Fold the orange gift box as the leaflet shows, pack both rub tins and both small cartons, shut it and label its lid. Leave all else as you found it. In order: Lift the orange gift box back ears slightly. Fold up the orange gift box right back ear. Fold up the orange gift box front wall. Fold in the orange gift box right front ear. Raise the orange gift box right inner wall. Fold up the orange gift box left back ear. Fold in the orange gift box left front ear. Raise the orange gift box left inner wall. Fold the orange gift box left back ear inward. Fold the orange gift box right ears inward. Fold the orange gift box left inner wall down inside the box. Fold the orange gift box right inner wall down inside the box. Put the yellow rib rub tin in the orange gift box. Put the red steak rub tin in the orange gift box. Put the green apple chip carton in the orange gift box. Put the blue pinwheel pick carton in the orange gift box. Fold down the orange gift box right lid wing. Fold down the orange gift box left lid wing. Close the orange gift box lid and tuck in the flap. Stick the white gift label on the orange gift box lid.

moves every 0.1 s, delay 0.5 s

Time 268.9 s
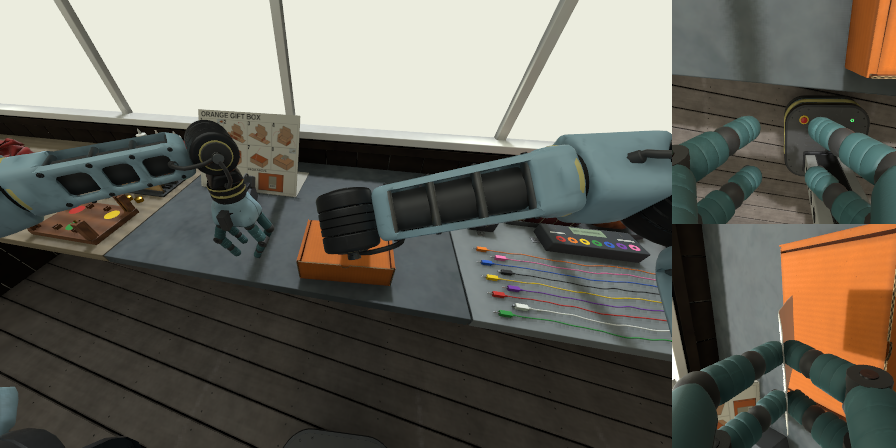C543 R511581336513568572489574433000t518494631i519505631m481507630r481496631e577524284 L454592329500600499600500490029t518523631i519478631m481477631r481522631e393538282 E506543

R503522503518498498500 L550498543
R503524504520498498500 L556499548501500500500
R503523503520498498500 L557498548
R502523502520498497500 L557498547
R501523502520498497500 L556498547502500500500
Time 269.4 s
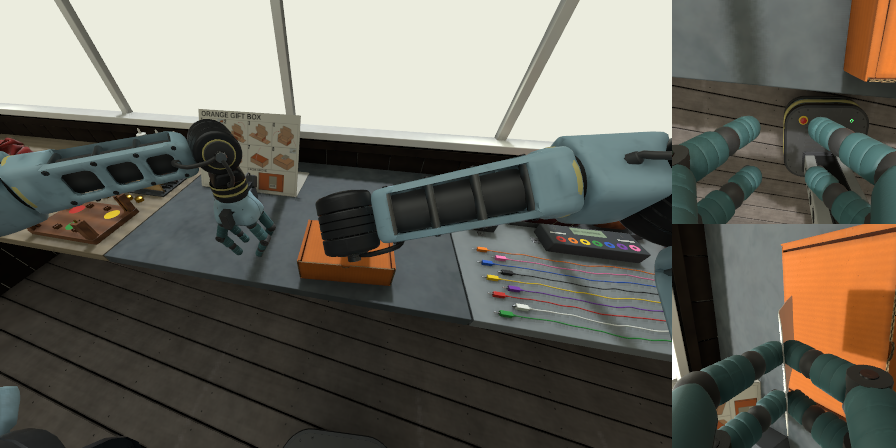C543 R512582336513566574489575435000t518494631i519505631m481507630r481496631e577524284 L456592331500600499600500490029t518523631i519478631m481477631r481522631e395538283 E506543

R501523502519498497500 L556498545
R501524502517498498500 L552501531
R501524501513499499500 L548504514
R500523500e484518506 L544506502
R499520499e489513504 L541506497
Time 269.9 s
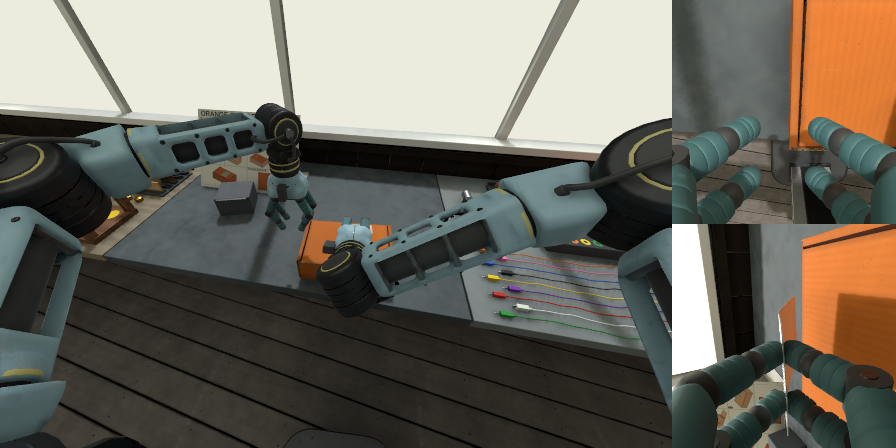C543 R512592338513540591495592461000t518494631i519505631m481507630r481496631e569530288 L480592352500600498600500490029t518523631i519478631m481477631r481522631e424537300 E506543

R500517499497500500500 L541507496
R501514499492500501500 L539508495
R501511499486500501500 L533511495
R501508500482500502500 L525514494
R500505501480500502500 L518517494
